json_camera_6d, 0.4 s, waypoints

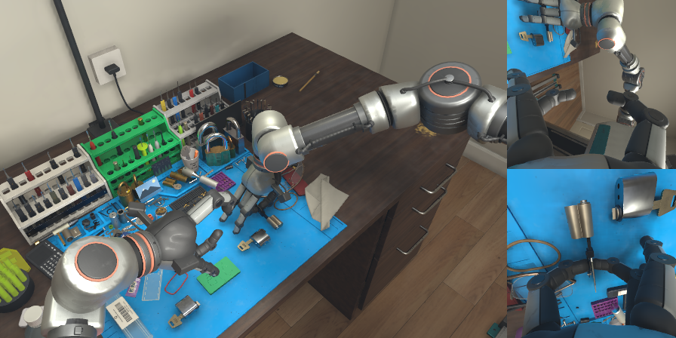R 9 103 1027, -12 77 63, -79 31 -53, 3, tips 0 -13 128, 23 78 145, 0 8 131, -23 85 142. L -45 83 681, 68 -20 71, 32 -79 -53, 43, tips 0 31 129, 23 -98 133, 0 -29 130, -23 -100 131. Base. Camera 1555, -2 -70 -71
{"right": {"position": [0.009, 0.103, 1.027], "rotation": [0.600, 0.557, -0.575, -0.792, 0.309, -0.527], "gripper": 0.003, "thumb": [0.000, -0.013, 0.128], "index": [0.023, 0.078, 0.145], "middle": [0.000, 0.008, 0.131], "ring": [-0.023, 0.085, 0.142]}, "left": {"position": [-0.045, 0.083, 0.681], "rotation": [-0.663, -0.583, 0.469, 0.320, -0.788, -0.527], "gripper": 0.043, "thumb": [0.000, 0.031, 0.129], "index": [0.023, -0.098, 0.133], "middle": [0.000, -0.029, 0.130], "ring": [-0.023, -0.100, 0.131]}, "base": [0.000, 0.000, 0.000]}

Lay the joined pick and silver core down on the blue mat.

{"right": {"position": [0.009, 0.104, 1.028], "rotation": [0.599, 0.554, -0.578, -0.791, 0.302, -0.531], "gripper": 0.009, "thumb": [0.000, -0.017, 0.127], "index": [0.023, 0.080, 0.144], "middle": [0.000, 0.011, 0.130], "ring": [-0.023, 0.086, 0.141]}, "left": {"position": [-0.045, 0.083, 0.681], "rotation": [-0.663, -0.583, 0.469, 0.320, -0.788, -0.526], "gripper": 0.043, "thumb": [0.000, 0.031, 0.129], "index": [0.023, -0.102, 0.129], "middle": [0.000, -0.029, 0.130], "ring": [-0.023, -0.103, 0.129]}, "base": [0.000, 0.001, 0.000]}
